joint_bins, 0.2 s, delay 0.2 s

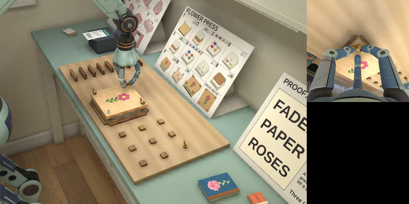R joints -1 35 99 0 39 68, 501 14 879, 0 1 -100, 40 -92 -1, 21, tips 0 -18 146, 17 9 147, -16 9 147. Torso joints 283. Base. Camera 161 -1090 1632, 31 75 -59, 93 -36 3

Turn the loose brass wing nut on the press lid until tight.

127 128 129 129 127 215 36 128 128 128 128 128 128 128 128 128 128 128 128 128
